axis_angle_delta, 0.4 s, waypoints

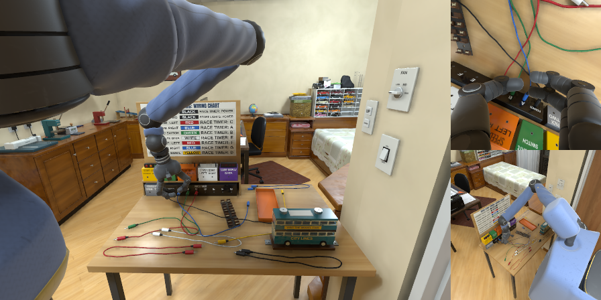R 716 -236 83, 19 -18 -96, -22 95 -22, 9, tips 0 -16 156, 15 16 158, -15 15 158. Base. Camera -122 -425 556, 95 -4 -31, -5 -100 -2

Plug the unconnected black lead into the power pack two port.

position: -11.5 -9.8 0.0; rotation: 0.26 -0.07 0.96 27.0; gripper: 1.4; thumb: 0.0 -0.3 0.2; index: 0.0 0.2 0.1; middle: 0.0 0.3 0.2
